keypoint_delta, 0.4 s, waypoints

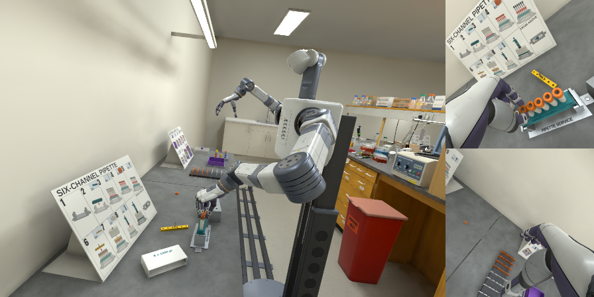R 36 103 1436, 0 100 0, -100 0 -2, 96, tips 15 -12 123, 21 106 124, 4 106 125, -13 107 122, -28 104 102. L -22 453 811, -4 100 0, 100 4 7, 5, tips 15 -33 125, 15 -62 126, 7 -45 65, -10 -42 57, -22 -41 52. Base. Camera 565, 3 22 98, 99 -12 0

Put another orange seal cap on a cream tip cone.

R500500500 L498459504510501501490500500t499507500i499494500m499500505r500501504l500501503 B500500500
